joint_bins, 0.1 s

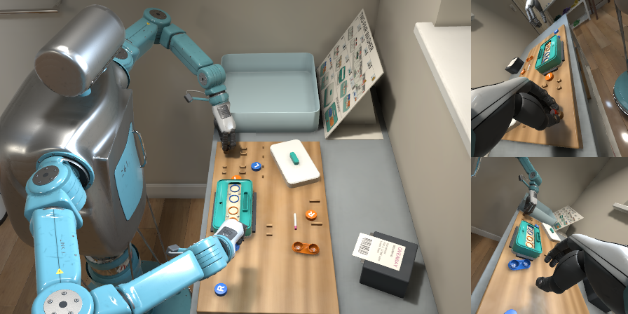R joints 107 75 -114 121 119 -32 -39, 420 -204 130, 0 25 -97, 43 87 22, 34, tips 15 22 124, 21 71 125, 4 71 125. L joints 66 81 -80 128 82 -40 -17, 375 253 56, -1 1 -100, -50 87 1, 6, tips 15 -34 125, 25 -55 126, 6 -56 125. Torso joints 267. Base. Camera 513 -891 1067, -7 73 -68, 100 5 -5

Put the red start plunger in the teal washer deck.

128 128 128 128 128 128 128 91 128 128 128 128 128 128 128 128 128 132 130 132 132 132 123 130 0 128 128 128 128 128 128 128 128 128 128 128 128 128
